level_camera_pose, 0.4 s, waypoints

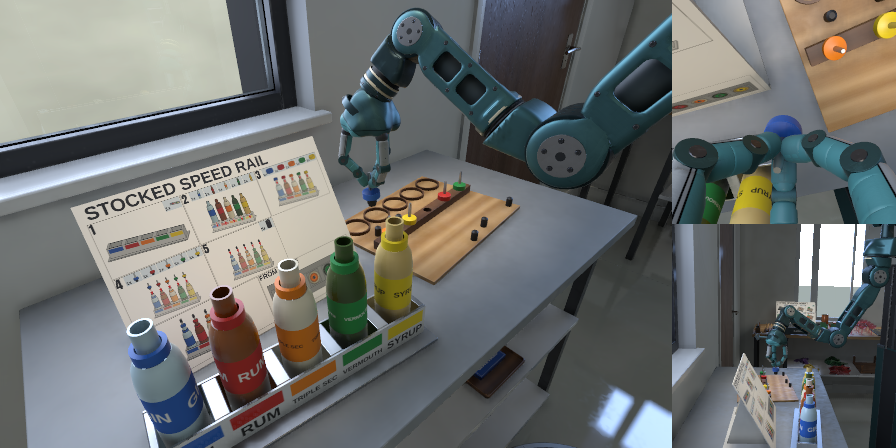R 47 293 627, 0 100 0, 99 0 -14, 0, tips 0 -11 150, 5 3 148, -7 4 148. Base. Camera 503, -3 52 85, 100 6 0
R512573407500600500599500486000t500500500i500500500m500500500 B500500500

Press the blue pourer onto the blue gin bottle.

R495567388500600500600500496024t500524483i475485477m527483476
